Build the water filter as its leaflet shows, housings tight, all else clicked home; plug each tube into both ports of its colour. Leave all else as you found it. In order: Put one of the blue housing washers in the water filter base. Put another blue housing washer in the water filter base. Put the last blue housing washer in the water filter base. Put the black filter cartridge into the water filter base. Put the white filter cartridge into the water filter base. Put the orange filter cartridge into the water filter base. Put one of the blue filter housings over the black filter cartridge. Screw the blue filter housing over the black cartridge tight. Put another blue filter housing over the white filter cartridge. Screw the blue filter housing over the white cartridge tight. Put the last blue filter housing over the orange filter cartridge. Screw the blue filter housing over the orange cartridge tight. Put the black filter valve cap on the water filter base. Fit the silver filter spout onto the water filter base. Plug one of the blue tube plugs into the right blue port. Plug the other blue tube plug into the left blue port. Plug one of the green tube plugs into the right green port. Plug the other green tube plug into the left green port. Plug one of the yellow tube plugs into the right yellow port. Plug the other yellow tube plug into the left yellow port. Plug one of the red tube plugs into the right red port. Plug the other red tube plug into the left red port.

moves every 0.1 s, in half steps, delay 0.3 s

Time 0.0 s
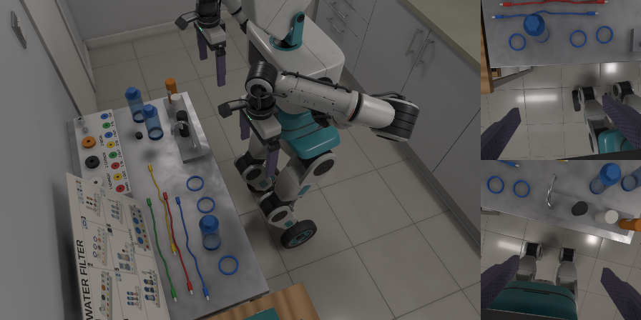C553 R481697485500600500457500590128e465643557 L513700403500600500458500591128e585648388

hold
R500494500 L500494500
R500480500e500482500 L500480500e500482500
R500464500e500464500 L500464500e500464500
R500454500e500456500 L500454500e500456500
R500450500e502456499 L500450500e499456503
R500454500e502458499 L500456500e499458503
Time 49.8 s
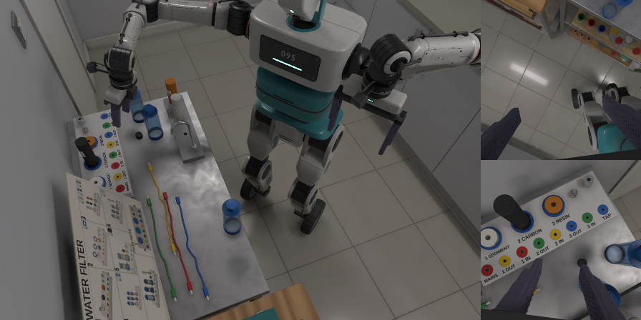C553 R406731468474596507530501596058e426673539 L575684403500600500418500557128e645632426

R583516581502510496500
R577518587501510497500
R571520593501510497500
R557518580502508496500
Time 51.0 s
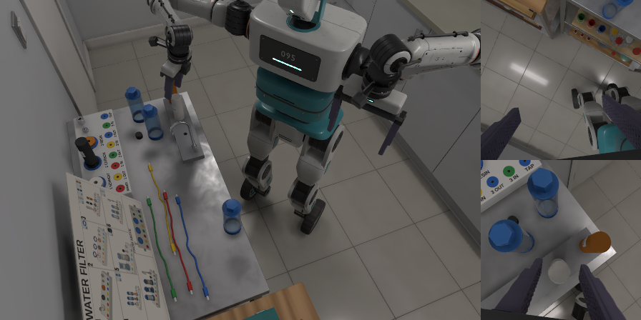C553 R442737504476597511543500590058e433679567 L575684403500600500418500557128e645632426

R500538500
R502518499
hold
hold
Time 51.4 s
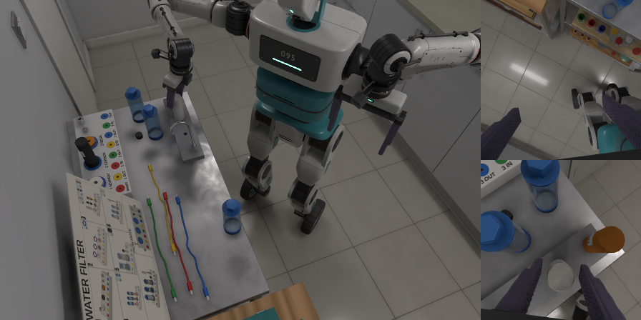C553 R442750504477597512543499590058e432682567 L575684403500600500418500557128e645632426

R499498498499500498460
R497500499499500498460
R498500501500500500460
hold
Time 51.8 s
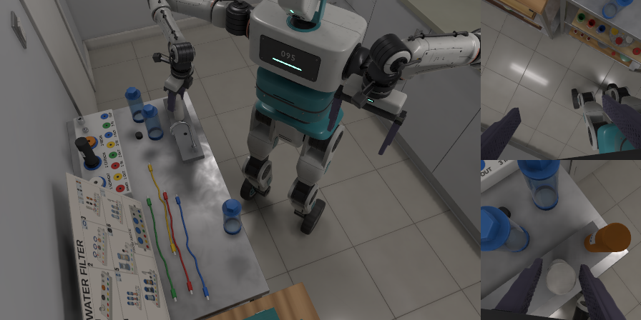C553 R442753504477597511543500590058e432682567 L575684403500600500418500557128e645632426

hold
R502500499500500500461
hold
R500500500
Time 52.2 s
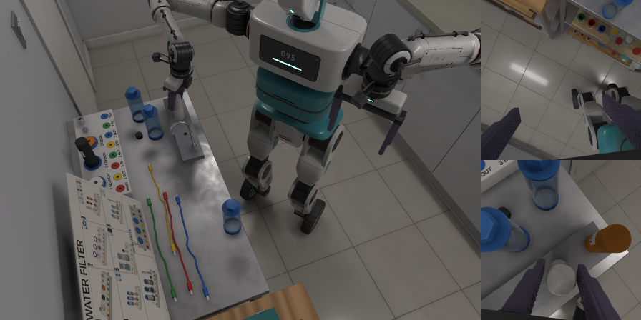C553 R442753504477597511543500590039e433682567 L575684403500600500418500557128e645632426

hold
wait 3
R500480500
R499460494500498500500
R492454467500488500500
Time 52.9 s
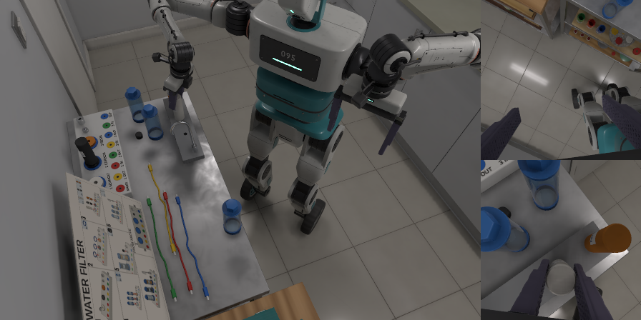C553 R442752504477597511543500590037e433682567 L575684403500600500418500557128e645632426

R486456434500478500500e479472440
R480464407500472500500
R473474395500470500500
R462484397500470500500
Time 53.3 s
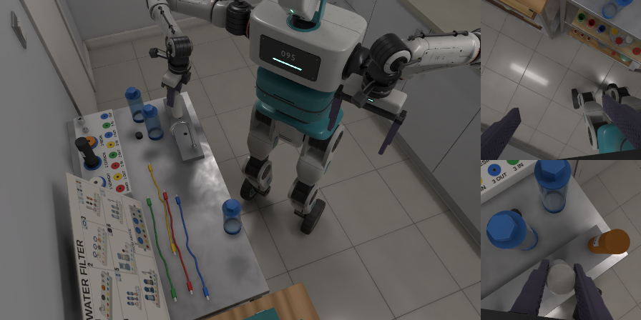C553 R441744499477597509537500593037e432681565 L576684403500600500418500557128e645632426

R448486400498470501500
R438488407497470502500
R429490412498470501500e498490453
R422490418498470501500e500488453
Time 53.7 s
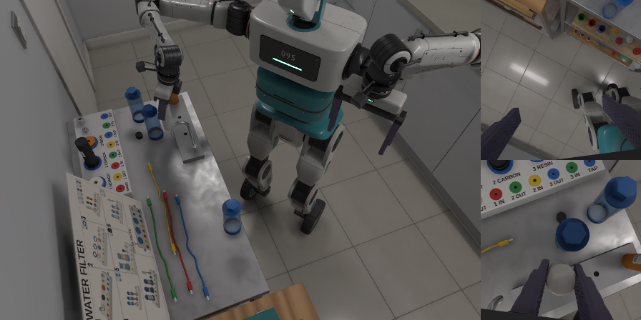C553 R434739477476597505516499599037e427675546 L576684403500600500418500557128e645632426

R417490421497470502500
R414492425497470502500
R412494426499470503500
R412494426499470503500
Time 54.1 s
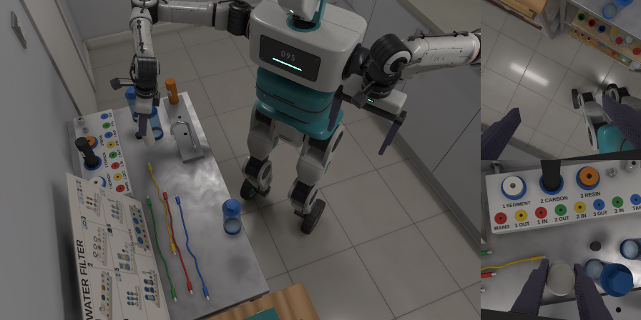C553 R418737458476597499493499600037e426673534 L575684403500600500418500557128e645632426

R413494428498472501500e513498435
R414498430498472501500e518500429
R418498432498472504500e523504417
R434508446498476504500
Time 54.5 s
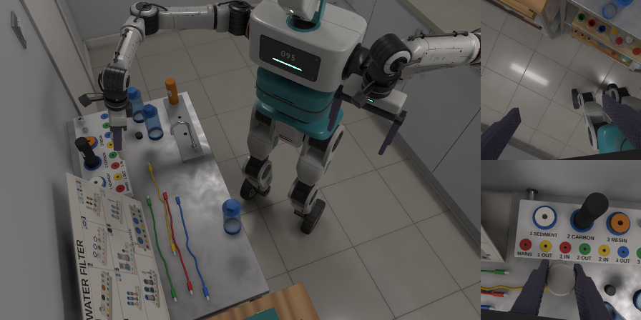C553 R400735441477597493471500596037e427673522 L575684403500600500418500557128e645632427

R452518461499478503500
R458522469499480503500
R460522472499482503500
R473514481
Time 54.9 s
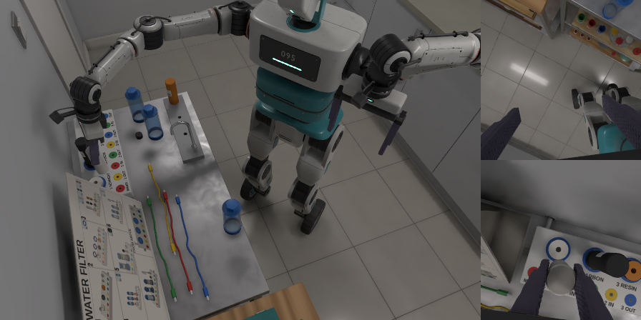C553 R385736428479597488453500588037e433674504 L575684403500600500418500557128e645632427

R489506493501496502500
hold
hold
hold
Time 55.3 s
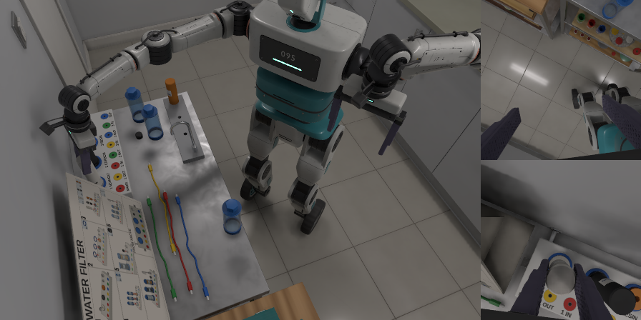C553 R379739422480597486444500583037e440678491 L575684403500600500418500557128e645632427

hold
R500508500
R500516500
R500520500498500501500
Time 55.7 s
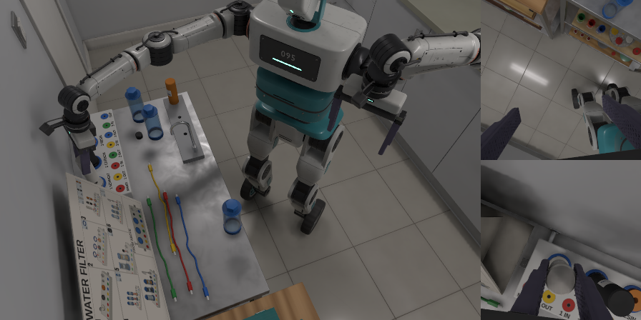C553 R378739422479597486443500582037e441678490 L575684403500600500418500557128e645632426

R500520500
R498514501
hold
hold
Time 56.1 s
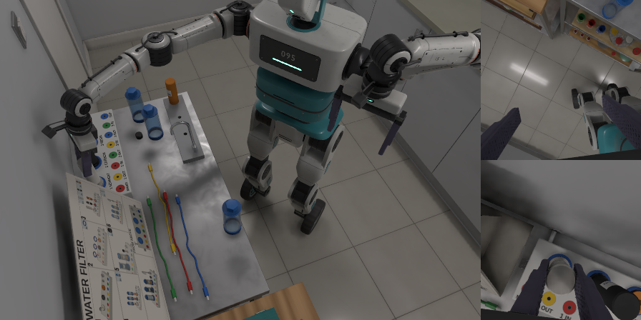C553 R378743423479597486443500582037e440679491 L575684403500600500418500557128e645632426

R500506500
hold
hold
R500516500
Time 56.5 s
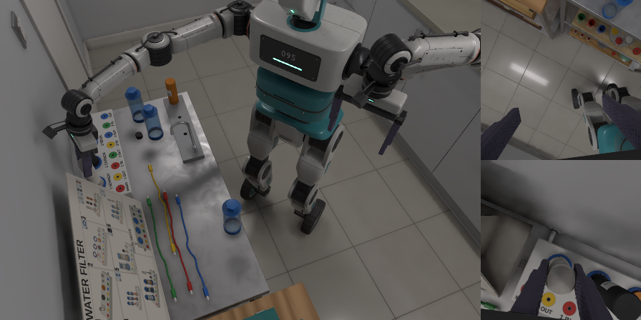C553 R378743423479597485443500582037e439680491 L576684403500600500418500557128e645632426

R500526500
R500532500
R500540500
R499542498
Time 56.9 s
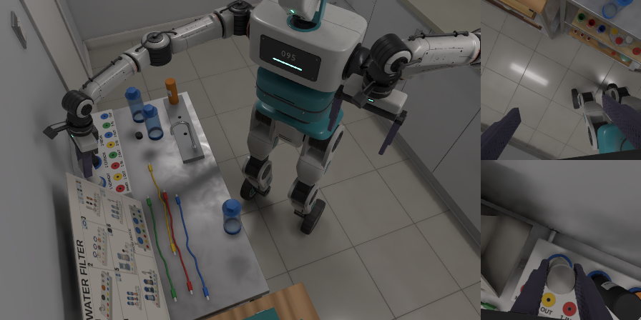C553 R379744423479597485443500582037e439680492 L576684403500600500418500557128e645632426

R500538500
R500526500
R500512500
R500504500
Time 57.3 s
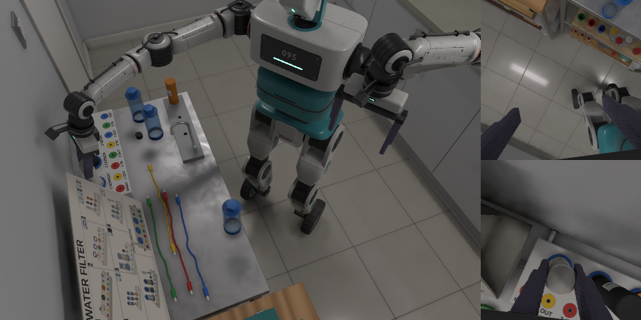C553 R379745423478596485443500582037e439681492 L576684403500600500418500557128e645632426

R500496500
hold
R500494500
hold
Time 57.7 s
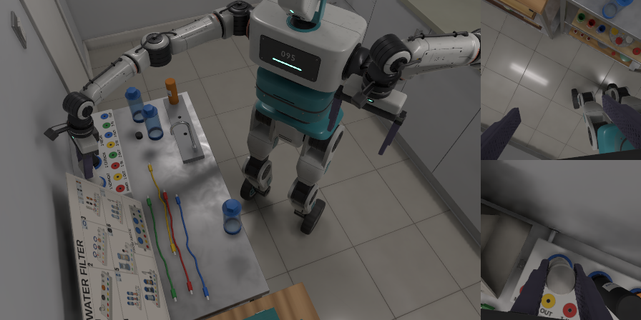C553 R378745423479597485443500582037e439681492 L575684403500600500418500557128e645632426

hold
R500494500500500500517
hold
hold
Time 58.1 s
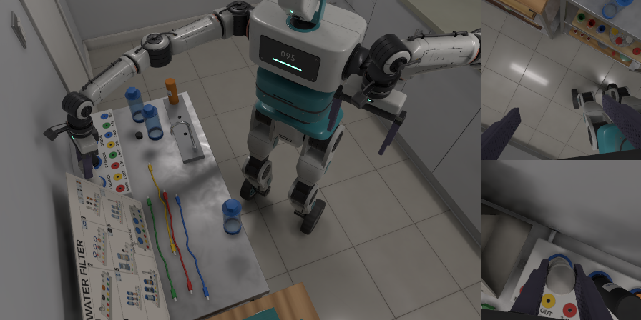C553 R378745423479597485443500582037e439681492 L575684403500600500418500557128e645632427

hold
hold
R501504502
hold
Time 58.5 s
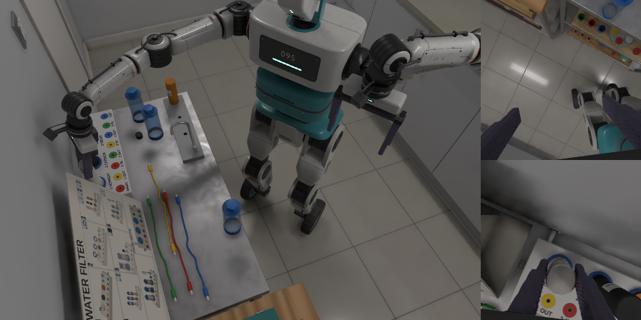C553 R378745422479597485443500582052e439681491 L575684403500600500418500557128e645632427

hold
hold
R500470500
R501440502500500500503
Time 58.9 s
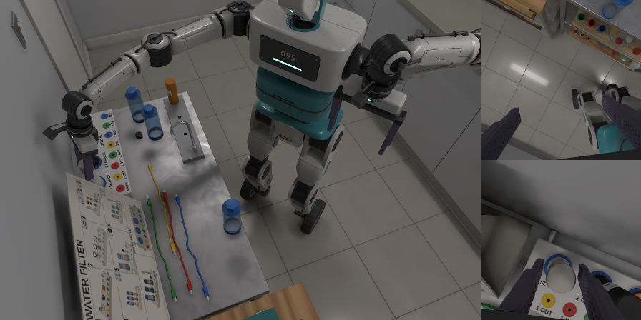C553 R378745423479597485443500582054e439681491 L575684403500600500418500557128e645632426

R510428508500498500500
R518438522500494500500e471462554
R526464536500492500500
R534490550502492499500
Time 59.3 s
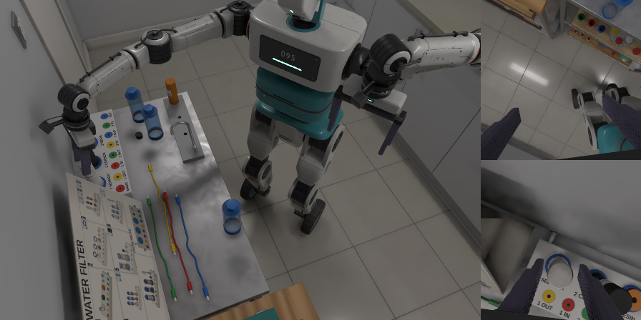C553 R379736423479597485443500582057e439678491 L575684403500600500418500557128e645632426

R539502554502492499500
R547504560499490498500
R558504575499488498500
R566504589499486498500e484502614
